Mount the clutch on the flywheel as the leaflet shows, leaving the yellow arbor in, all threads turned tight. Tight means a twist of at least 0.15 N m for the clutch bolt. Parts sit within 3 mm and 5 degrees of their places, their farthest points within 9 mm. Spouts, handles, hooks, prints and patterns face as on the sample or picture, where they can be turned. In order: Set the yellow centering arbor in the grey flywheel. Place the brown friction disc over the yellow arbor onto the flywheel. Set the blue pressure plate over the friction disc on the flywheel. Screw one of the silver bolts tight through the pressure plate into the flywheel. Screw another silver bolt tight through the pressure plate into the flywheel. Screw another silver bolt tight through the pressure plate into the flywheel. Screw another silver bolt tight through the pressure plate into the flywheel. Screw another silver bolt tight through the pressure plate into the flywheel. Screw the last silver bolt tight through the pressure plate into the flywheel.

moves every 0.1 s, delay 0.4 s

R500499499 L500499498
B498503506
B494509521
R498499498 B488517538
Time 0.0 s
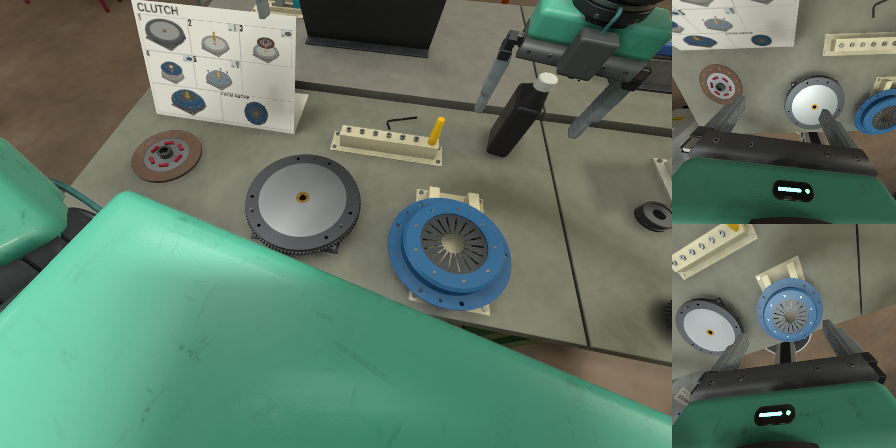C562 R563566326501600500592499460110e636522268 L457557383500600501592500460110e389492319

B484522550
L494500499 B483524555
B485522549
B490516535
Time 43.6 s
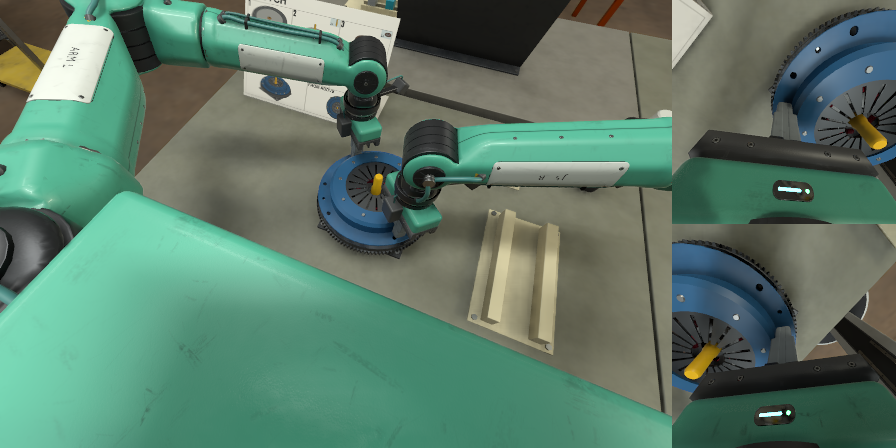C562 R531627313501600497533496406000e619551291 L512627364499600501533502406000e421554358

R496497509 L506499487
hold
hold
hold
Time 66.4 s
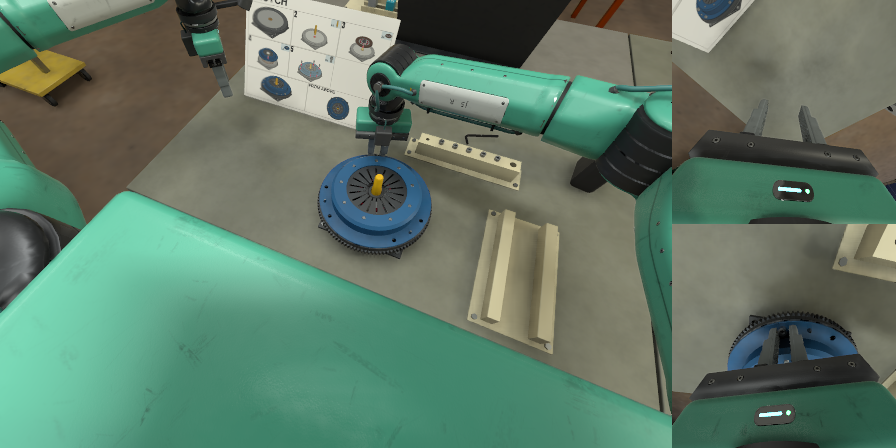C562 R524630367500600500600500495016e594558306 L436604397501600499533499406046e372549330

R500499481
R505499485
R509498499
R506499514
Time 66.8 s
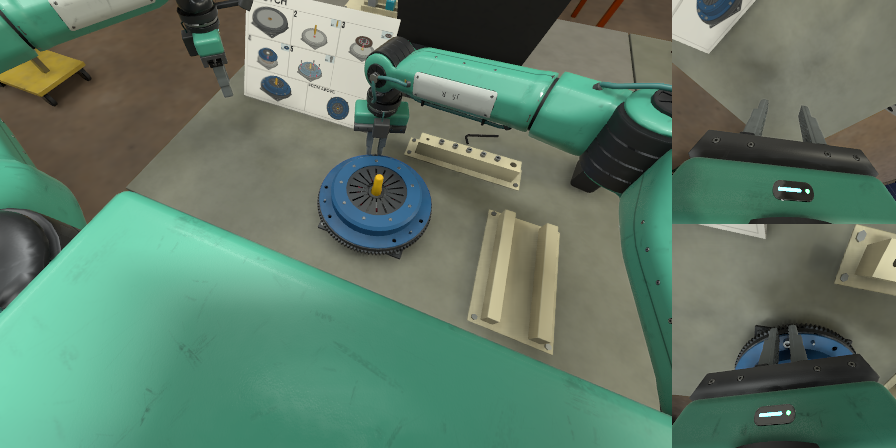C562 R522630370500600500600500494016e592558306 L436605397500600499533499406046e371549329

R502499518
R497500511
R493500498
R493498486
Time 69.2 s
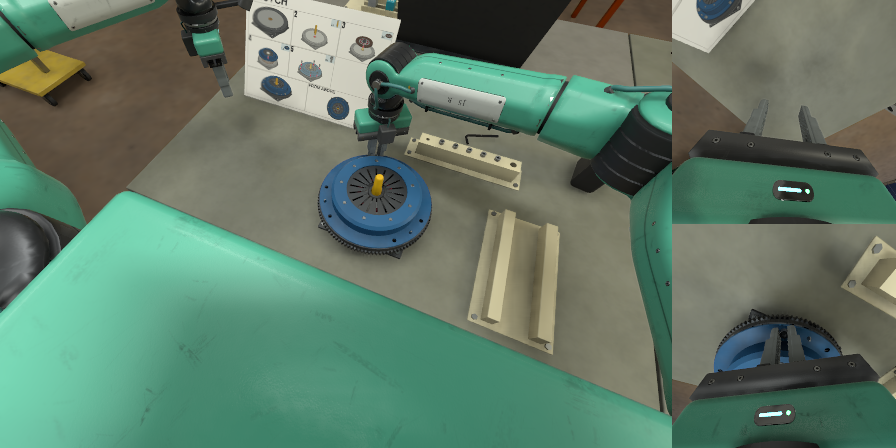C562 R523630367500600500598500520011e594558306 L436604397500600499533499406046e372549330

R500499498500528500500
R500499498500526500500
R500499498500519501500
R500499499500509501500
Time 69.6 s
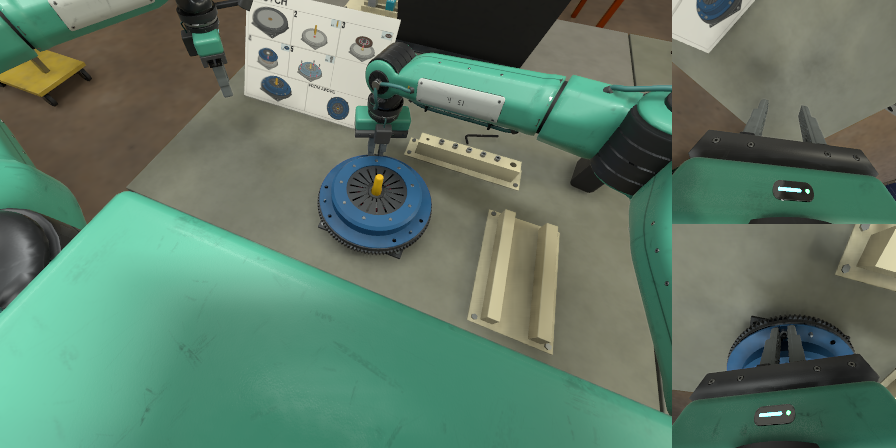C562 R523630367500600500599500488012e593558306 L436604397500600499533499406046e371549330

R500499499500501500500
R500499499500497500500
R500499499501496500500
hold
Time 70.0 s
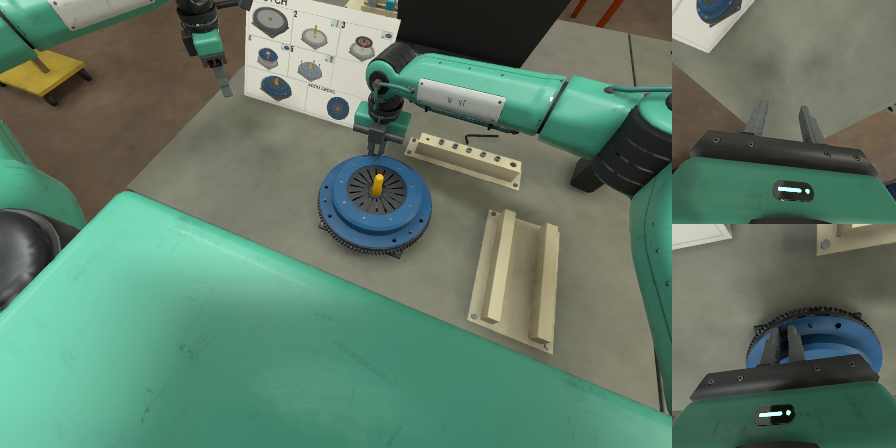C562 R523630367500600500592500462012e594558306 L436604397500600499533499406046e371549330

hold
hold
R500499499500502500500
R500499499500503500500
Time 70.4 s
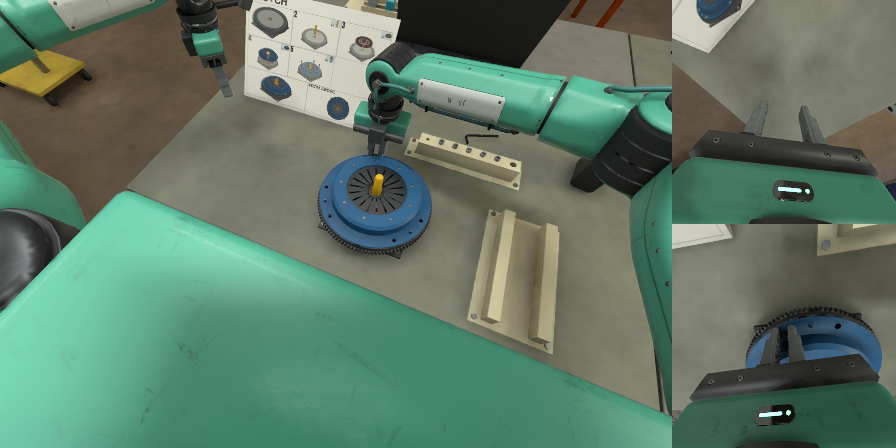C562 R523630367500600500594500465012e594558306 L436604397500600499533499406046e371549330

hold
R500499499500501501500
hold
hold
R500499499500499500500
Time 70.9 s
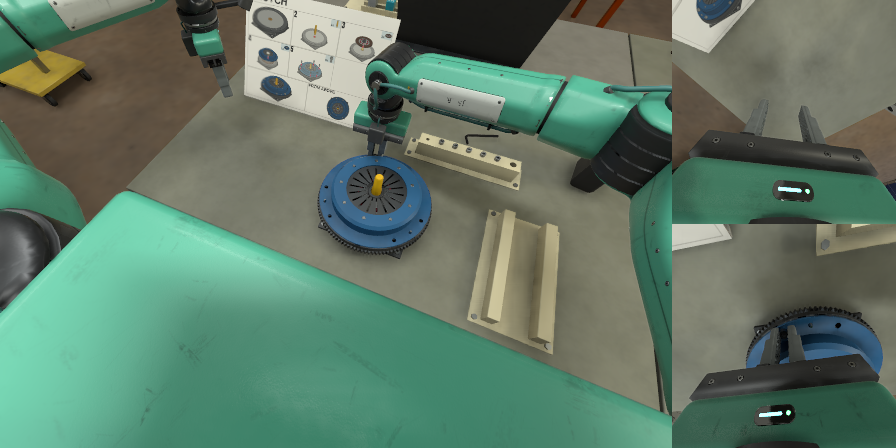C562 R523630367500600500593500463012e594558306 L436604397500600499533499406046e371549330

R500499499500497500500
hold
hold
hold
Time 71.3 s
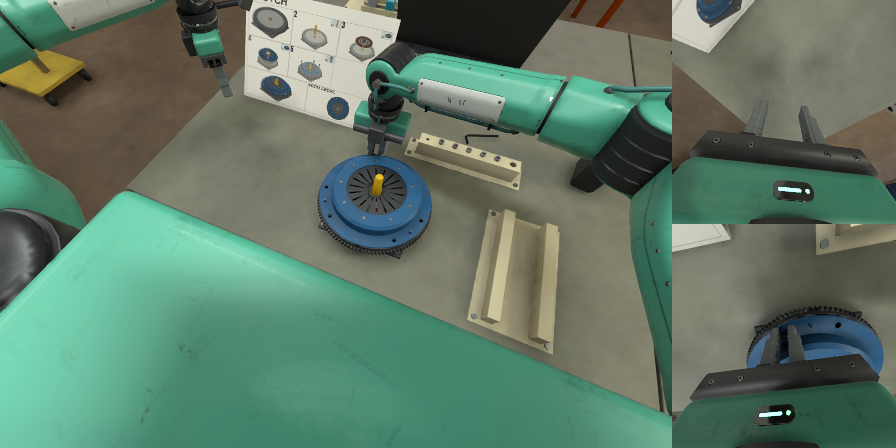C562 R523630367500600500593500462012e594558306 L436604397500600499533499406046e371549330

R500499499501501500500
R500499499501503500500
hold
hold
hold
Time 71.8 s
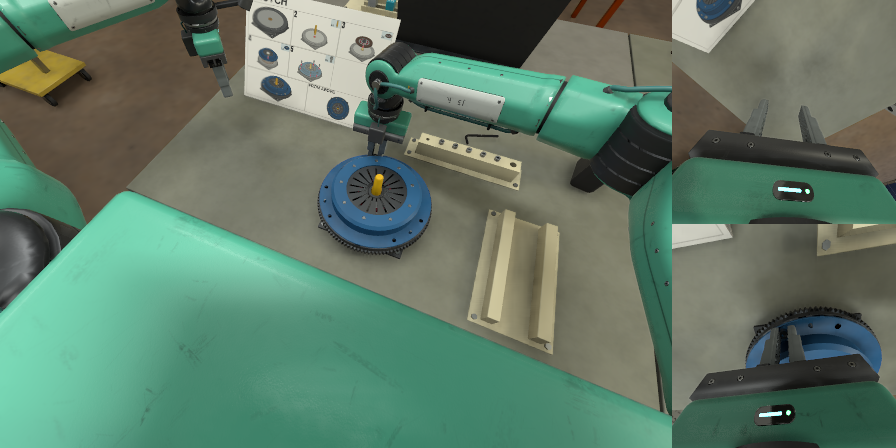C562 R523630367500600500593500464012e594558306 L436604397500600499533499406046e371549330

R500499499500501501510
R500499499500500501505
R500499499500500500500
R501499498
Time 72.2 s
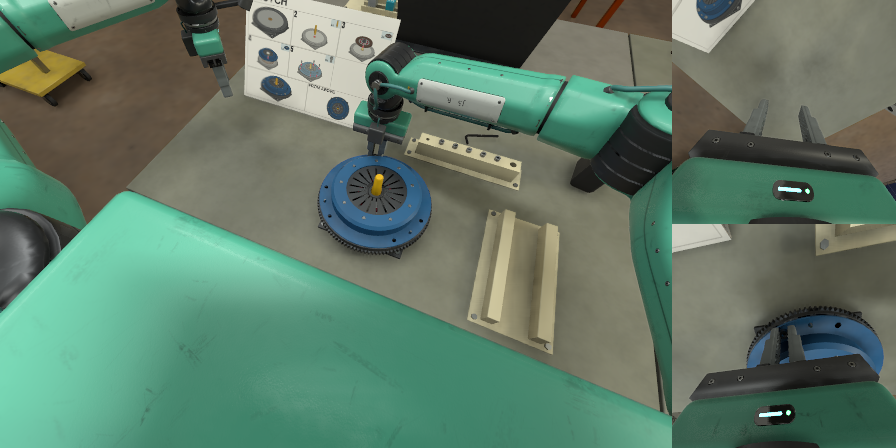C562 R523630367500600500593500462012e594558306 L436604397500600499533499406046e371549330

R501497498
R501493499e498493501
R502488499e499493501
R503484500e502493499
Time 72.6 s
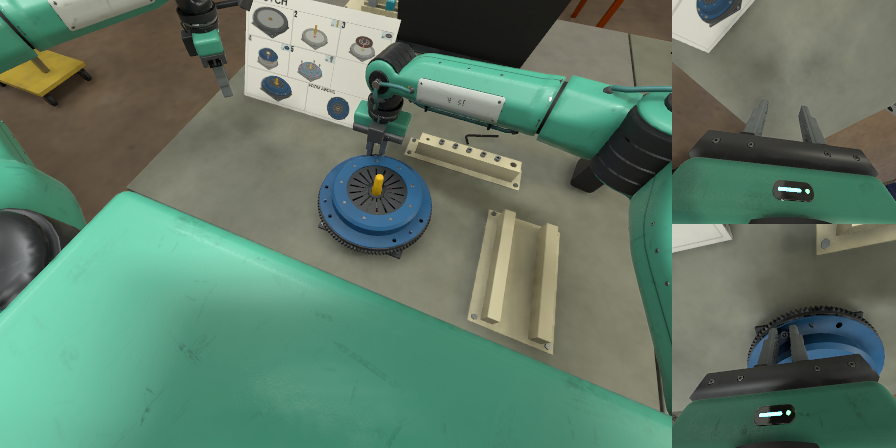C562 R523630367500600500592500462017e594558306 L436604397500600499533499406046e372549330

R509486501 Le502498502
R517491504
R528497507500501500500
R538500510
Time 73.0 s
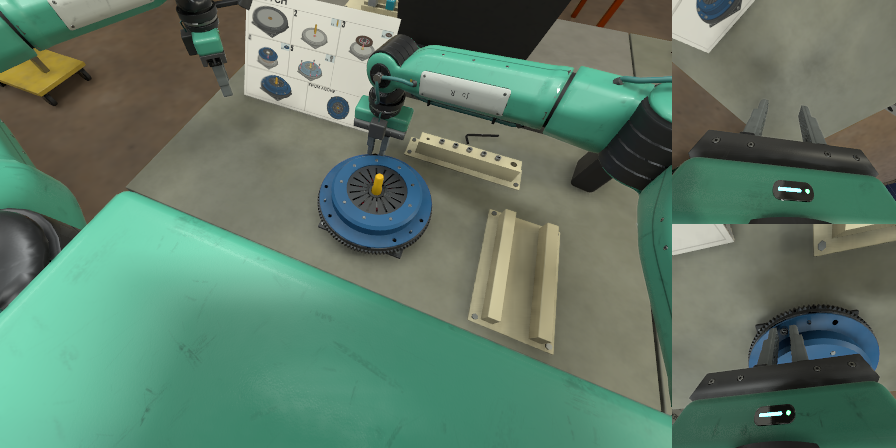C562 R524625367500600500592500462017e594554306 L436603397500600499533499406046e372549330

R545499513500501500508
R548499514501502500500
R548499514
R547499513500501500500
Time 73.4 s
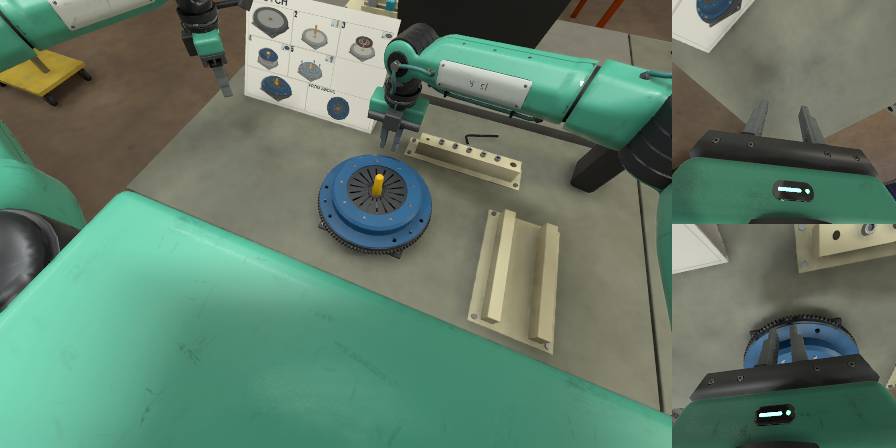C562 R535624371500600500592500461017e600553303 L436604397500600499533499406046e372549330

R541500511500501500500
R533501509
R523504506500501500500
R513511503
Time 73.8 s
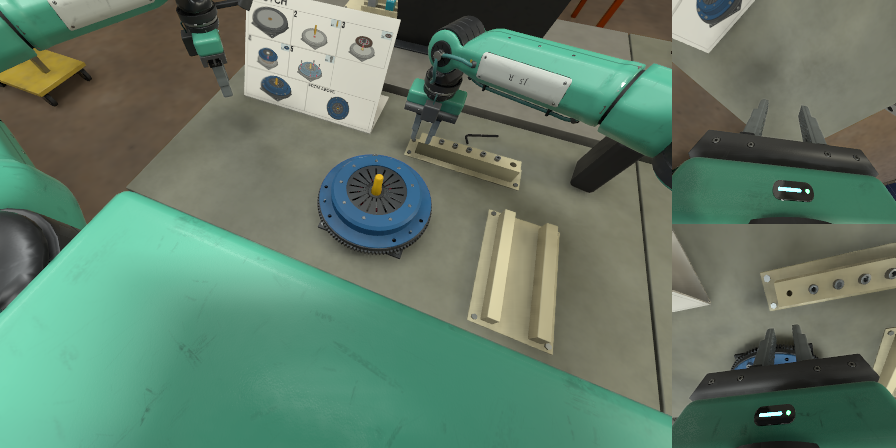C562 R556624377500600500591500459025e608554299 L436604397500600499533499406046e371549330

R506516500
R502517499
R501512499
R500505499
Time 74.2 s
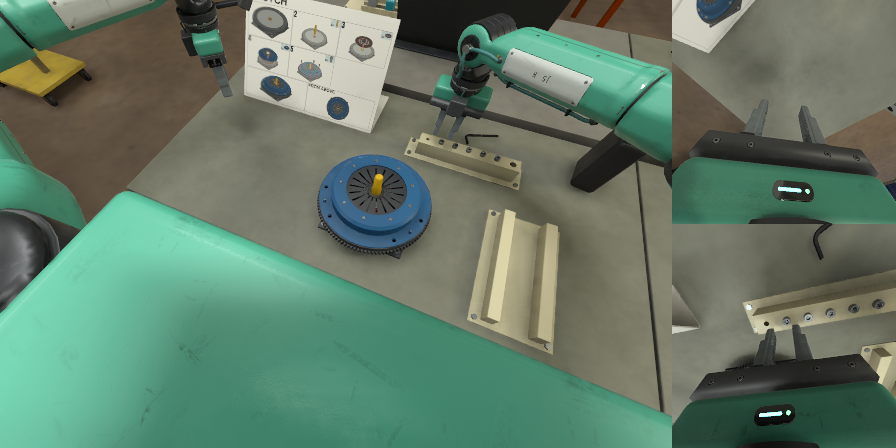C562 R566626381499600500591501458025e610556298 L436604397500600499533499406046e371549329

R500501498
hold
hold
hold
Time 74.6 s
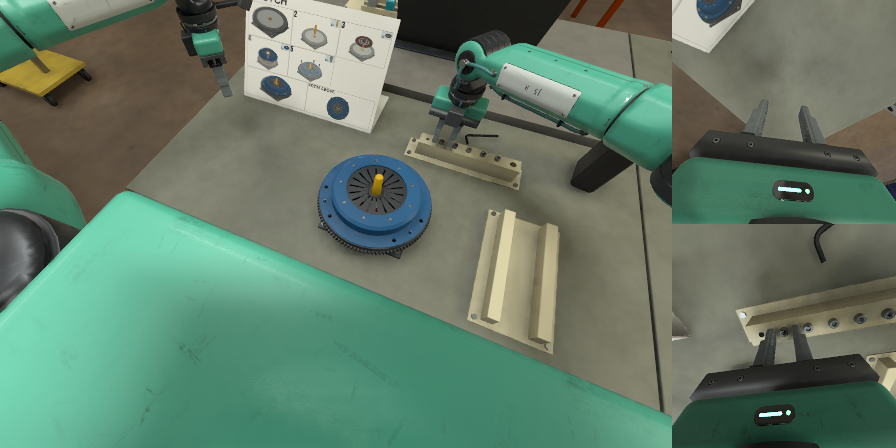C562 R567632381499600500591500458025e610559298 L436604397500600499533499406046e371549329

hold
hold
R500499499500500500484
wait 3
R501497499
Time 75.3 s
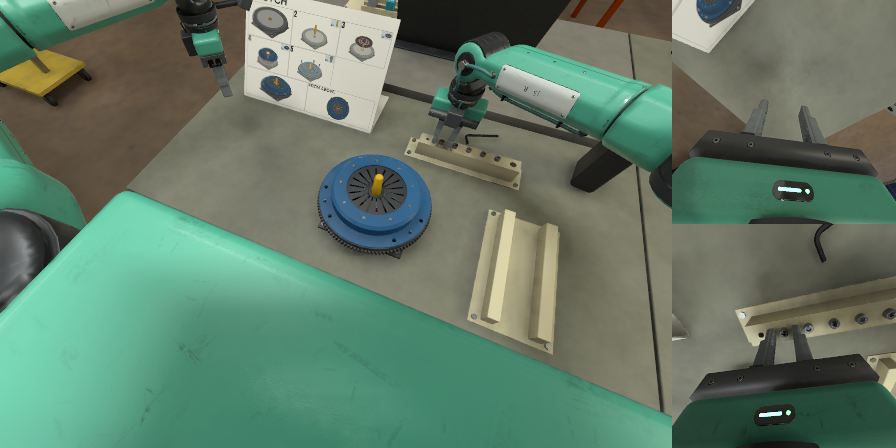C562 R567632381499600500591500458014e610559298 L436604397500600499533499406046e371549329

R501494499
R501487498
R500478498
R500473498
R499474497
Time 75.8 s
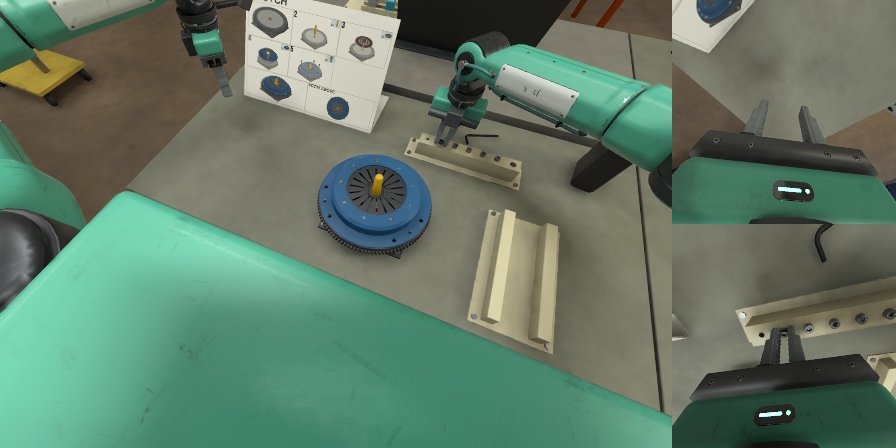C562 R567632381499600500591500458012e610559298 L436604397500600499533499406046e371549329

R495482494
R488490489500501500500
R480496482500502500500
R472498475500502500500
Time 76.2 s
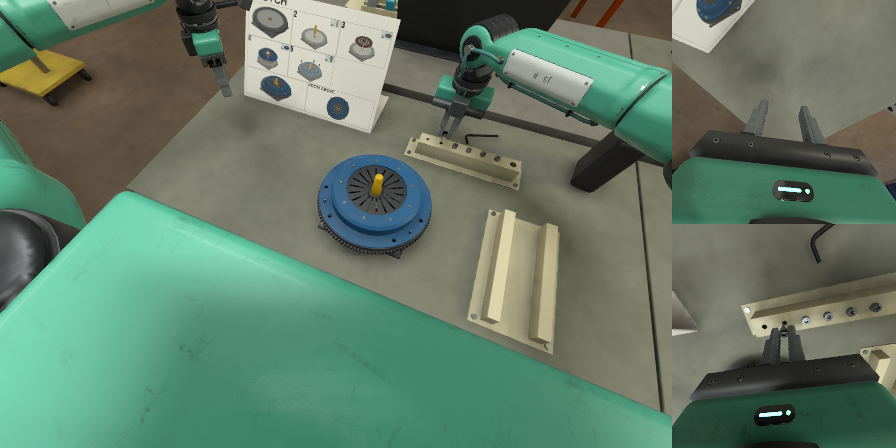C562 R567623381500600500591500458012e611554297 L436604397500600499533499406046e371549329

R467499470500502500500
R464499468500502500500
R467499470500502500500
R473499475500502501500
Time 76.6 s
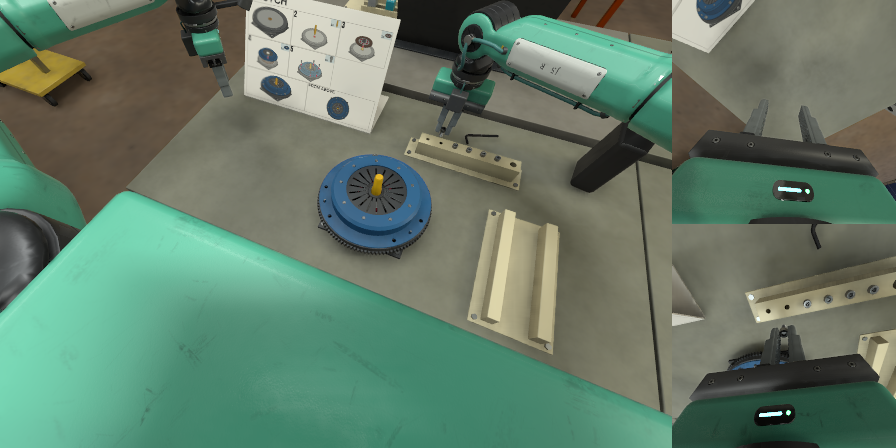C562 R560619375500600500590500456012e612551297 L436604397500600499533499406046e371549329

R481502482
R489508489
R495511494
R498510497
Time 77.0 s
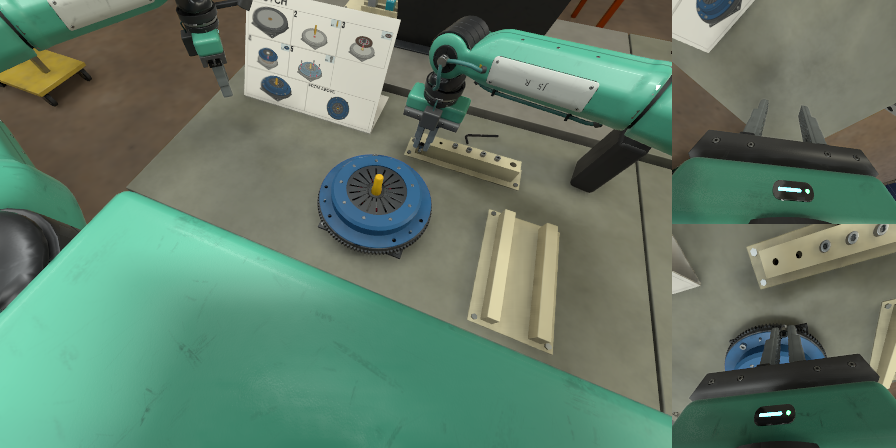C562 R545619363500600500588500453012e612551297 L436604397500600499533499406046e371549330

R500507498
hold
R501500499
hold
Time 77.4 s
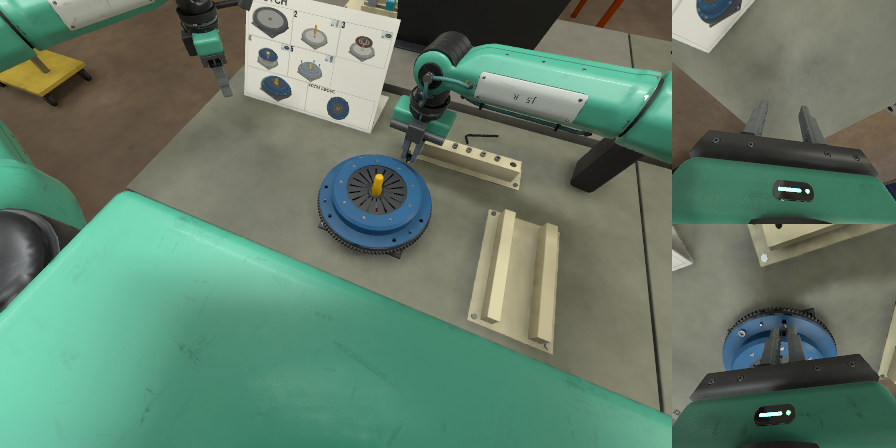C562 R540623359499600500588501453012e612553297 L436604397500600499533499406046e371549330

hold
hold
R500500499
R500501499
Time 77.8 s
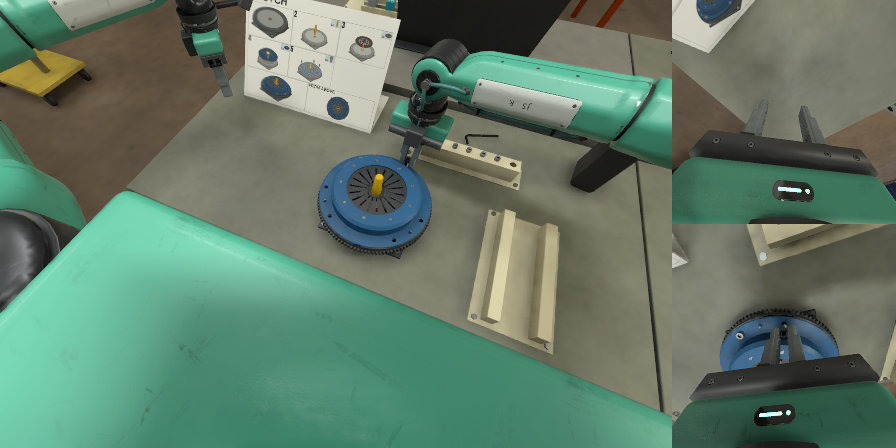C562 R541624359499600500588501453012e612554297 L436604397500600499533499406046e371549330

R501502499
R502502499
R501503499
R501504499500501500500
R500505499
R500506499500503500500
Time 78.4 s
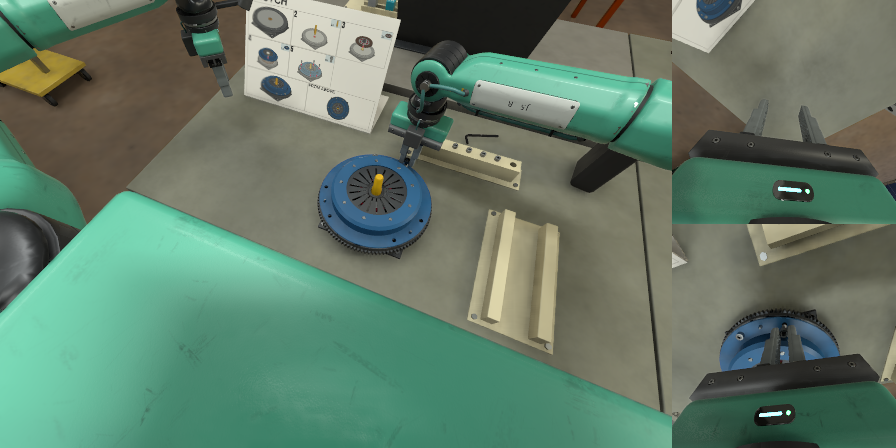C562 R541625359499600500588501453012e612554297 L436604397500600499533499406046e371549330

R501505498500510500500
R501503498500516500500e496500503
R500501499500516500500
R500501499500513500500
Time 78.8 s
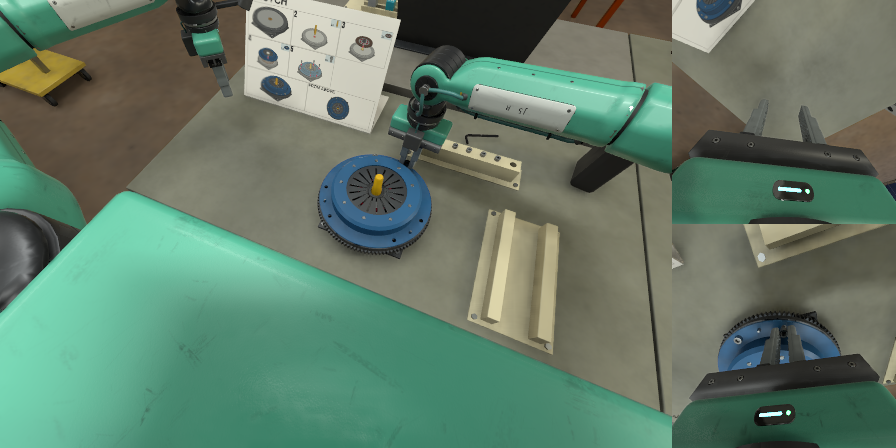C562 R541627359499600500587501452012e611556297 L436604397500600499533499406046e371549330

R501501499500507500500
hold
hold
R501501499500500500503
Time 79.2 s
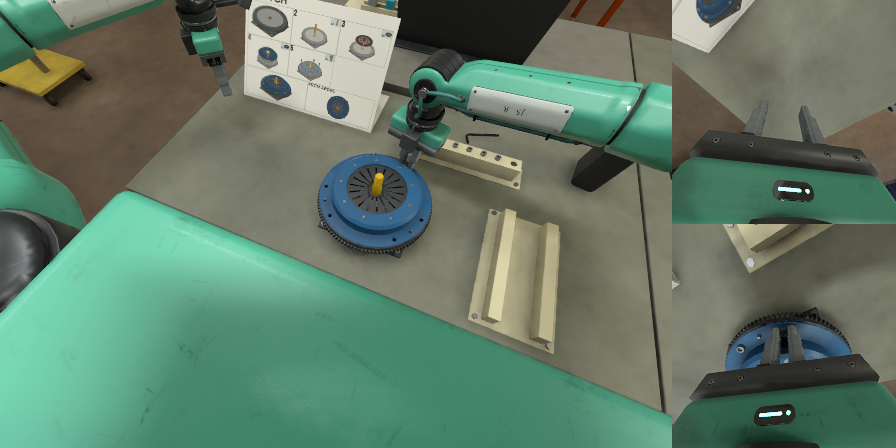C562 R541628359500600500575500434012e611554298 L436603397500600499533499406046e371549330

hold
R502499498
R504497495
R508497499
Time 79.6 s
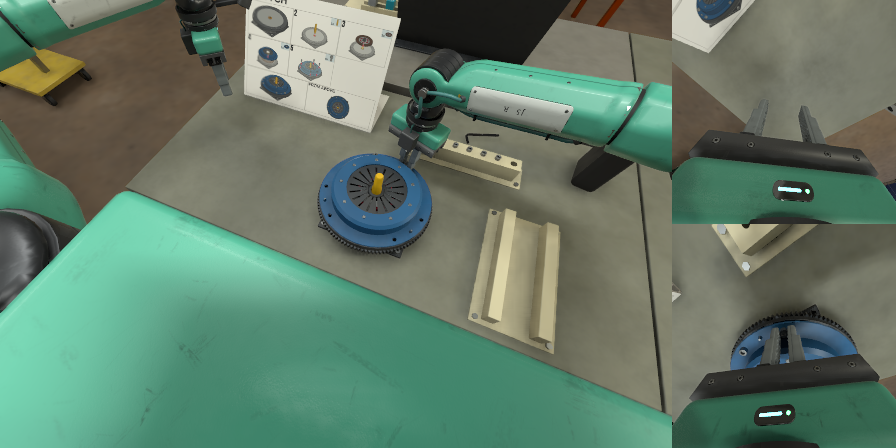C562 R541628359500600500573500431012e611555298 L436604397500600499533499406046e371549330

R512497506
R511498510
R504499509
R493499503
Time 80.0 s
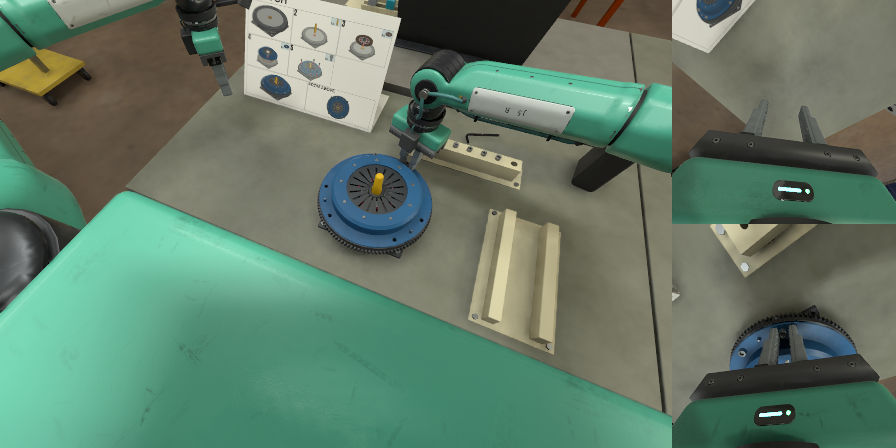C562 R541628358499600500573501431016e612554297 L436604397500600499533499406046e372549329

R484499493
R488499486
R494499481
R506499492
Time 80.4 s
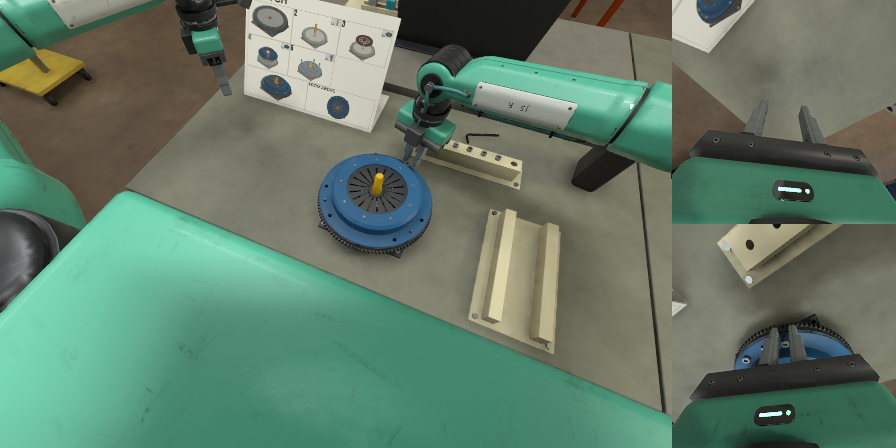C562 R543628363499600500573500431015e610555298 L436603397500600499533499406046e371549330

R515499507
R514500513
R505500511
R493499502
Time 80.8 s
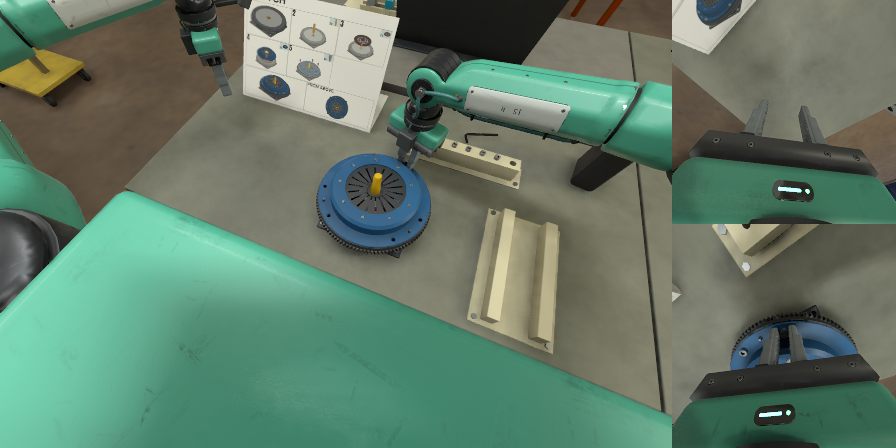C562 R541628358500600501573500432016e612554297 L436604397500600499533499406046e371549329

R484499492
R488499486
R494499482
R506499493
